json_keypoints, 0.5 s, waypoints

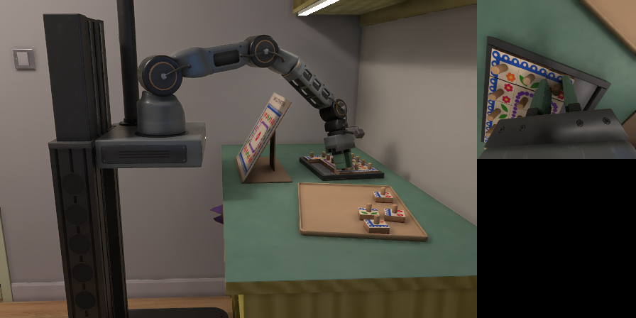R 649 138 45, 18 -25 -95, -80 -60 1, 23. Base. Camera 238 -1207 406, 4 97 -24, 100 -4 0
{"arm": {"points": [627.5, 167.5, 159.1, 666.4, 150.5, 44.9, 632.5, 124.7, 45.1]}, "base": [0.0, 0.0, 0.000]}

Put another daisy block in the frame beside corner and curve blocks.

{"arm": {"points": [629.0, 160.6, 183.0, 669.0, 146.4, 68.3, 632.3, 117.0, 68.8]}}
